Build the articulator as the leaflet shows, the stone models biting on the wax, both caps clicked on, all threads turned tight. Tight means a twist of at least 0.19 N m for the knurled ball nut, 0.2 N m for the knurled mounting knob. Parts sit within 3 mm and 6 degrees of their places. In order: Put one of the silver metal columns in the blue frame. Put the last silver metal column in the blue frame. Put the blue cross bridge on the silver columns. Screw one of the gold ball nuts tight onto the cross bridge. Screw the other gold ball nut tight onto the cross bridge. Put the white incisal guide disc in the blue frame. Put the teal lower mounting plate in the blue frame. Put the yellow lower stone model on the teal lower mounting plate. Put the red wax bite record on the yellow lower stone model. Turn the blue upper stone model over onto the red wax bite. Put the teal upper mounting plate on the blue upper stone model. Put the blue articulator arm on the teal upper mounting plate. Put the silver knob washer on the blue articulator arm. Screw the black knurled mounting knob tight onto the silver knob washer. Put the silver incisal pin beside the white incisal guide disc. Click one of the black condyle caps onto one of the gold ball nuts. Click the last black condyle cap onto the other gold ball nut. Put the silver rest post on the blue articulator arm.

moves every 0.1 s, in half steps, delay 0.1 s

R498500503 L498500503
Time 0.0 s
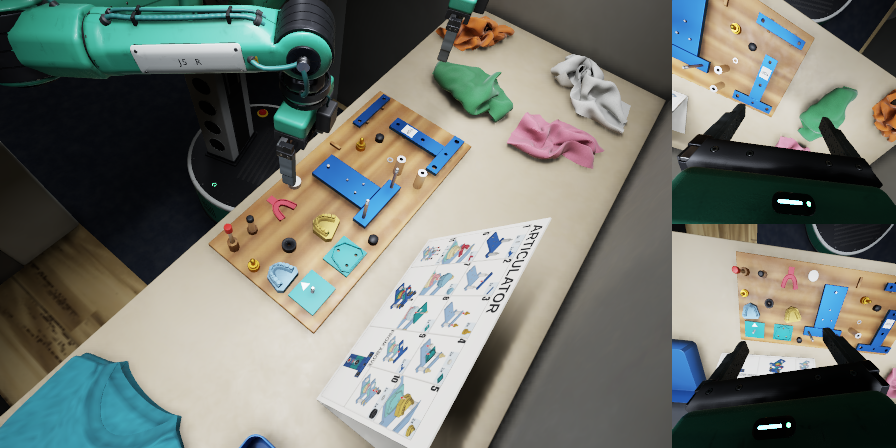C561 R495638355499600500538500593110e403594363 L571642441500600500538500593110e575600534

B500496497
B501487489
B502474478
B502461468
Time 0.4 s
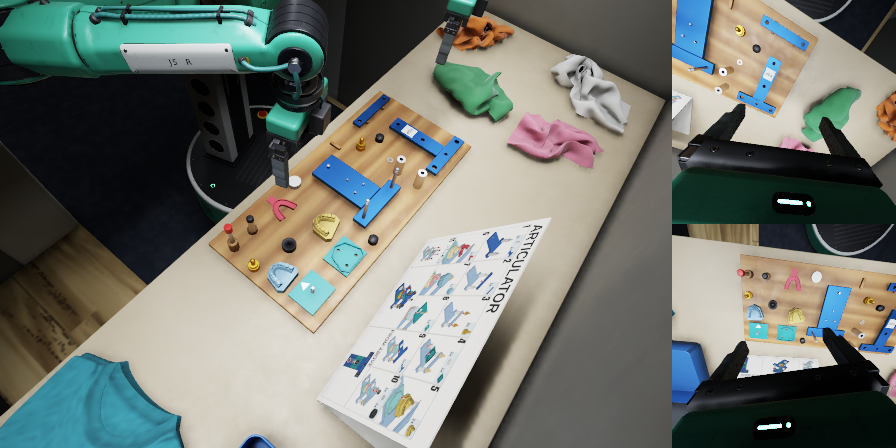C561 R491637352499600500540501592110e401594362 L569642436500600499540501592110e575600530

B502452461
L496502498 B502445455
B501442452
B501441451
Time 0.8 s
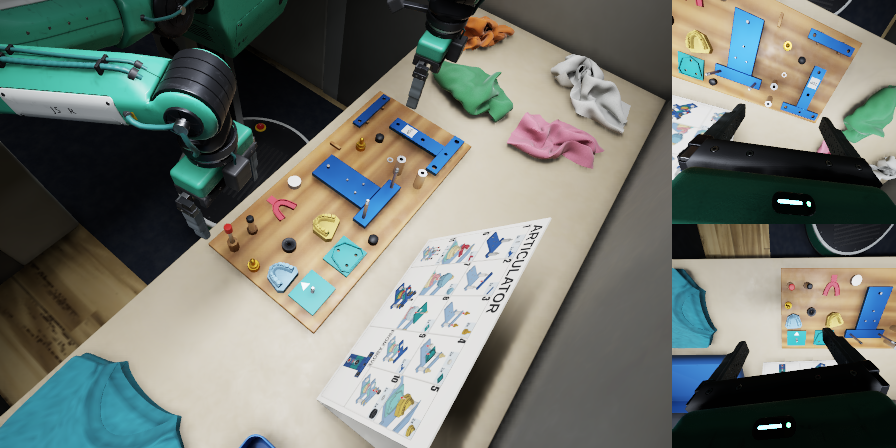C561 R467638330499600500549500587110e377594349 L553642405500600500549500587110e569600497

B502445454
B502451459
B501459466
B501472476
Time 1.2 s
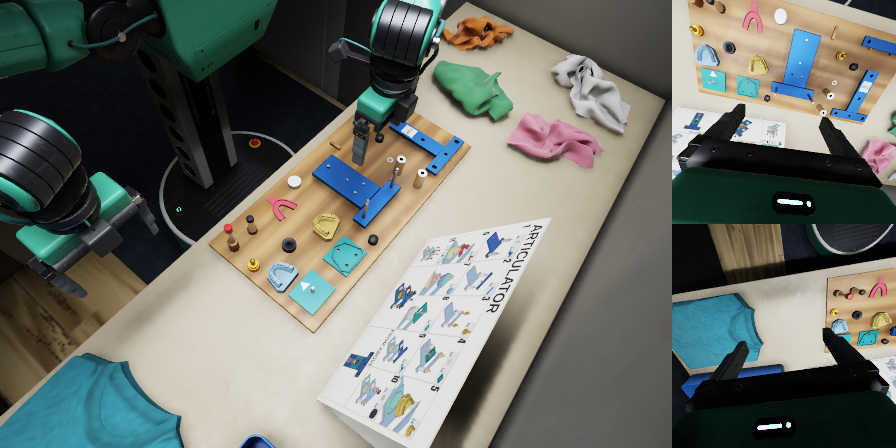C561 R429638304500600501561500579110e346594338 L525642366500600500561500579110e556600458

B501484486
hold
hold
hold
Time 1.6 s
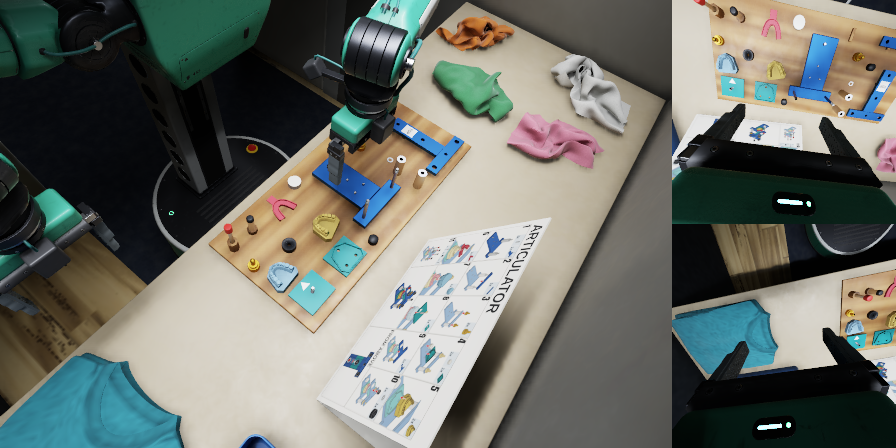C561 R420638300499600501564500577110e335593336 L519642359500600500564500577110e551600446

hold
hold
L500500502 E508500
E532502
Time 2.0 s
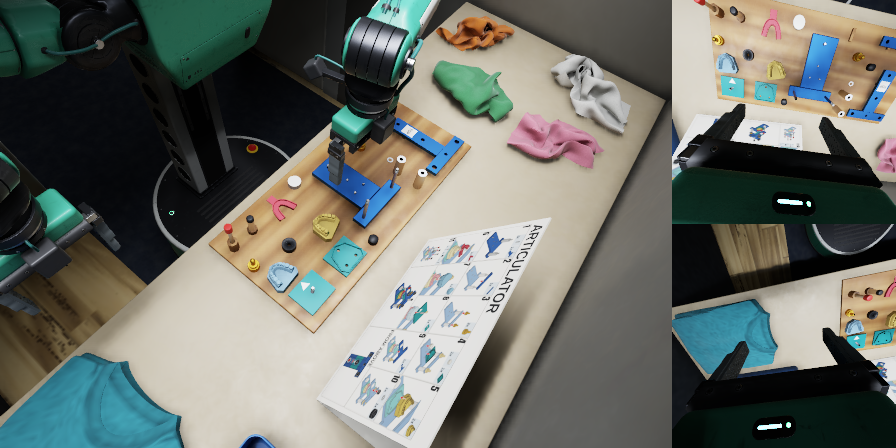C561 R420638300500600501564500577110e335594336 L518642358500600500564500577110e550600446

E566504
L499502504 E596506
E613507
R498500504 E611506
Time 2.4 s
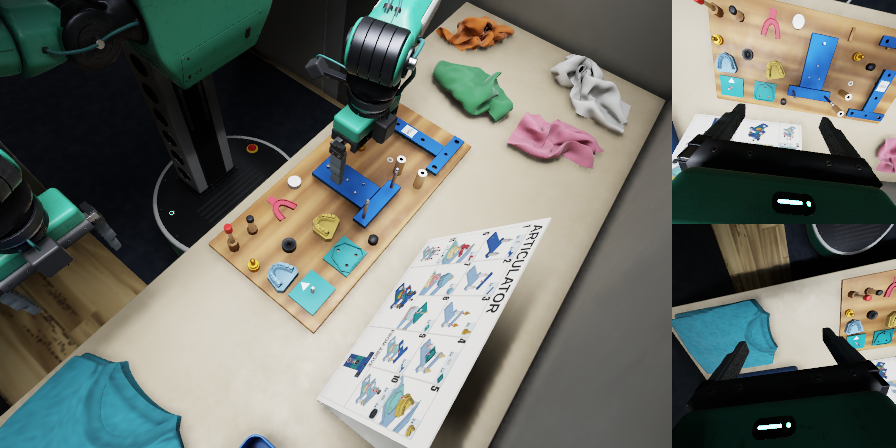C561 R420638300499600501564500577110e335594336 L519642359500600500564500577110e551600446

E590505
E555503
hold
hold
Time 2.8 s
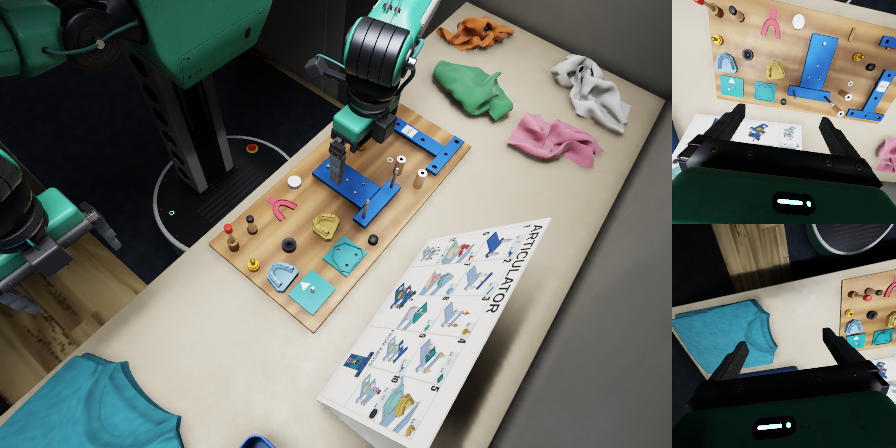C561 R420637300499600501564500577110e335594336 L519642359500600500564500577110e551600446

hold
hold
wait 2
L507508512500500500460
L518518524500500500460
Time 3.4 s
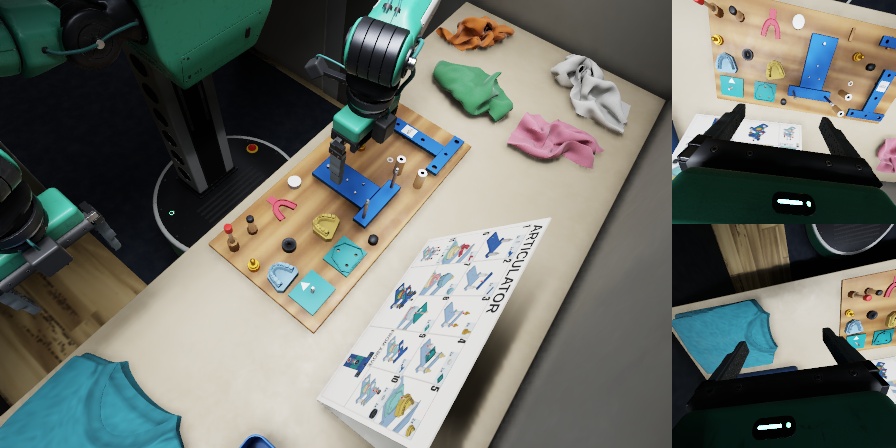C561 R420638300499600501564500577110e335594336 L519642359500600500564500577110e551600446

L536532543500500500460
L549544558500500500462
L556552568
L559552571e546524574
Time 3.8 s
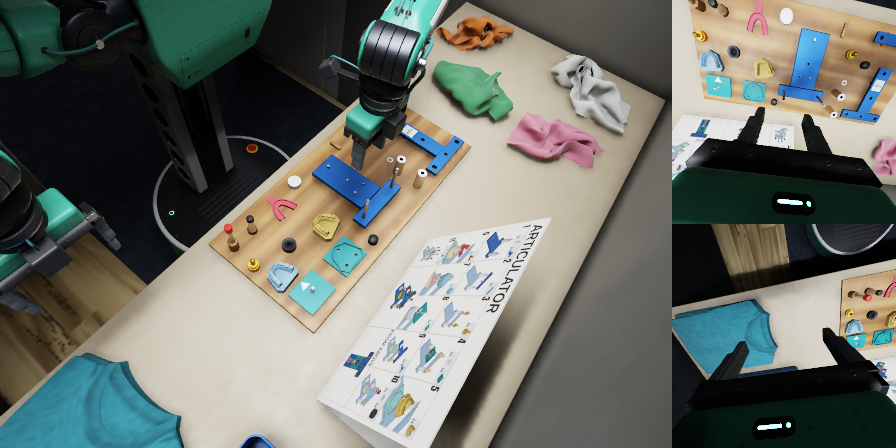C561 R420638300499600501564500577110e335594336 L526648366500600500564500577044e558604454

L560554572e542524575
L559554573e538528577
L559556573e533530574
L560556572e529528575
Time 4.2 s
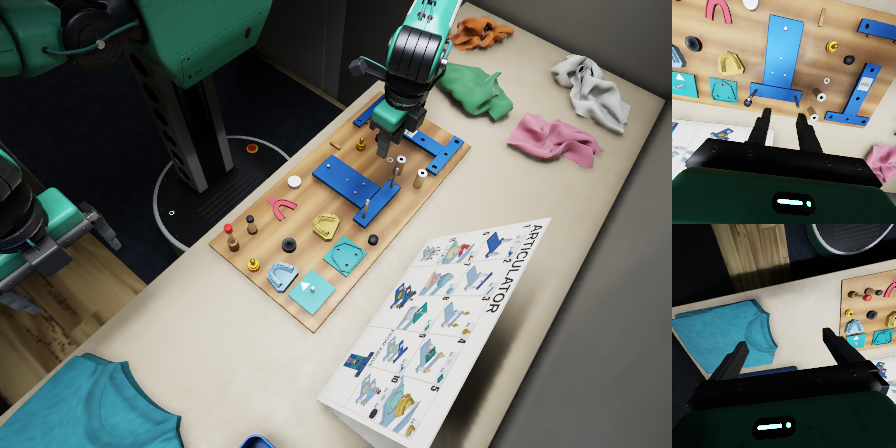C561 R420638300499600501564500577110e335594336 L537658379500600500564500577037e567610470

L558556569
L554562564500498500500
L536566546
L516566523
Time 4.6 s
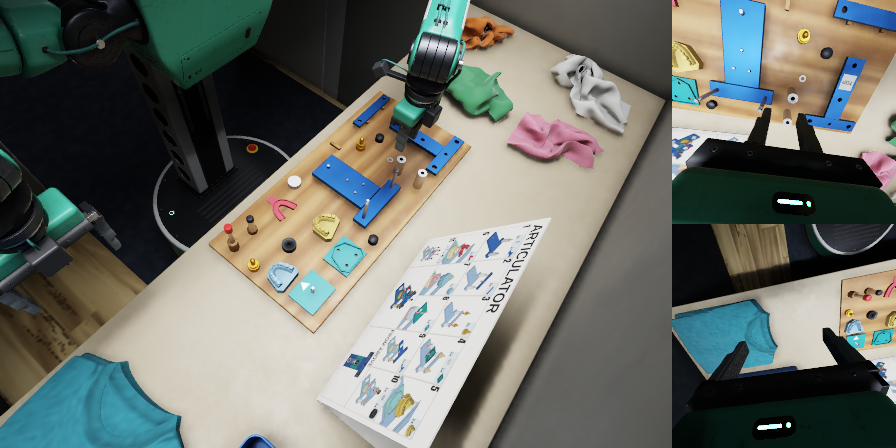C561 R420637300499600501564500577110e335594336 L551672395500600500564500577037e572617487

L504550507
L500532503
L500516503
hold
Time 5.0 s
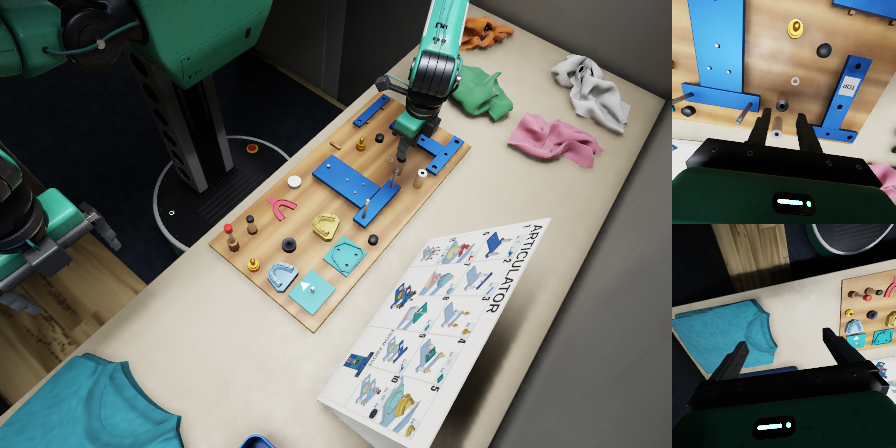C561 R420638300499600501564500577110e335594336 L553683398500600500563500577037e573622489

hold
hold
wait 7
L497514503
L494528502e499508493
